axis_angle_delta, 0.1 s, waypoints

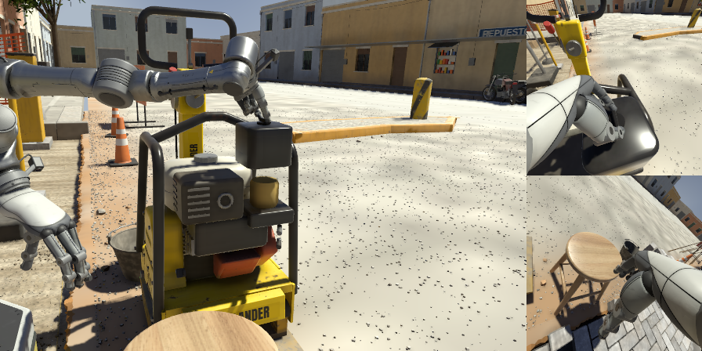R 654 -64 687, 0 0 -100, 100 0 0, 104, tips 9 -10 133, 25 112 135, 7 113 135, -11 113 131. L 793 560 896, 35 39 -85, 74 -67 0, 20, tips 15 -26 134, 17 -76 135, 7 -48 68, -11 -47 60. Camera 1203 -503 1032, -34 90 -26, 93 36 3

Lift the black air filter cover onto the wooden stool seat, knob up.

right position: -0.1 0.0 0.0; rotation: 0.52 -0.85 0.04 0.1
left position: 0.1 0.0 0.0; rotation: -0.77 -0.13 -0.62 0.2; gripper: 0.5; thumb: 0.2 -2.1 -0.6; index: 0.3 2.0 -0.6; middle: 0.0 0.0 0.0; ring: 0.0 0.0 0.0
